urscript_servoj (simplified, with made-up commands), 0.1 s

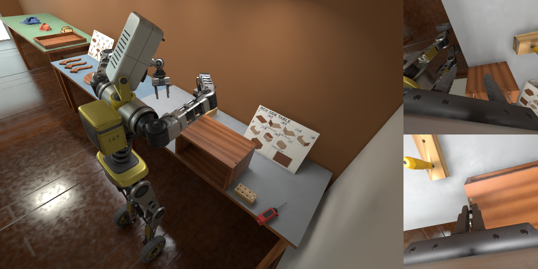R joints 97 1 -106 53 -75 82 46, 545 2 1015, 0 0 -100, 6 -100 0, 9. L joints 98 60 -101 101 -67 80 103, 417 233 1033, -14 -32 -94, 91 -42 0, 60. Torso joints 477. Base. Camera -301 -732 1780, 58 48 -66, 70 -71 9
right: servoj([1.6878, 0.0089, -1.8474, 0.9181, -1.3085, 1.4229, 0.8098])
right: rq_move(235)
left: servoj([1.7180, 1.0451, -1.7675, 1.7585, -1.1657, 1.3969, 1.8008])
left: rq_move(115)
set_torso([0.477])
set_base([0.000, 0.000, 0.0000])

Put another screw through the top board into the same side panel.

right: servoj([1.6796, 0.0091, -1.8503, 0.9153, -1.3127, 1.4149, 0.8072])
right: rq_move(238)
set_base([0.000, 0.000, 0.0002])
